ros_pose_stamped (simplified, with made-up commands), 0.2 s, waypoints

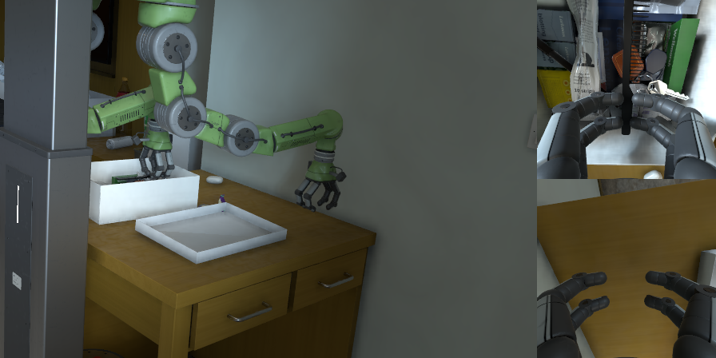R 587 -302 60, 0 2 -100, -100 8 1, 47, tips 18 -32 131, 18 31 130, -18 32 131, -18 -32 131. L 328 136 74, 0 0 -100, 7 100 0, 10, tips 18 14 130, 18 -12 130, -18 -12 130, -18 13 131. Base. Camera -852 -1431 603, 71 66 -25, 70 -71 11
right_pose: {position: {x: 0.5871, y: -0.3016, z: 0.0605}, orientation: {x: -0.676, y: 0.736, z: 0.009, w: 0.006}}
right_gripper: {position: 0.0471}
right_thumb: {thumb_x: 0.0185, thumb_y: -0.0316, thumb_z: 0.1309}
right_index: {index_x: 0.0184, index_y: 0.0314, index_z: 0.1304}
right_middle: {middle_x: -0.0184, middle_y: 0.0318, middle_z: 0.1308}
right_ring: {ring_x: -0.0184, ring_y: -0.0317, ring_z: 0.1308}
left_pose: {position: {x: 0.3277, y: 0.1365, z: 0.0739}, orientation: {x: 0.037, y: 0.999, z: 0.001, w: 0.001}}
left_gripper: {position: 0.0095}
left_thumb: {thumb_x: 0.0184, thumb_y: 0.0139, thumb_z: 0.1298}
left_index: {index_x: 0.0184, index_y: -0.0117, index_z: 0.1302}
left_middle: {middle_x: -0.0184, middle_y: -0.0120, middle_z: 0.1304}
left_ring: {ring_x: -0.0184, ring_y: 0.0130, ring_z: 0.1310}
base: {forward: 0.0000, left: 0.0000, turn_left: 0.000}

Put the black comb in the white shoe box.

right_pose: {position: {x: 0.5869, y: -0.3015, z: 0.0606}, orientation: {x: -0.676, y: 0.736, z: 0.009, w: 0.006}}
right_thumb: {thumb_x: 0.0185, thumb_y: -0.0316, thumb_z: 0.1310}
right_index: {index_x: 0.0184, index_y: 0.0315, index_z: 0.1303}
right_middle: {middle_x: -0.0184, middle_y: 0.0319, middle_z: 0.1307}
right_ring: {ring_x: -0.0184, ring_y: -0.0320, ring_z: 0.1306}
left_pose: {position: {x: 0.3275, y: 0.1360, z: 0.0701}, orientation: {x: 0.038, y: 0.999, z: 0.001, w: 0.001}}
left_gripper: {position: 0.0079}
left_ring: {ring_x: -0.0184, ring_y: 0.0124, ring_z: 0.1305}
base: {forward: 0.0001, left: 0.0000, turn_left: 0.000}
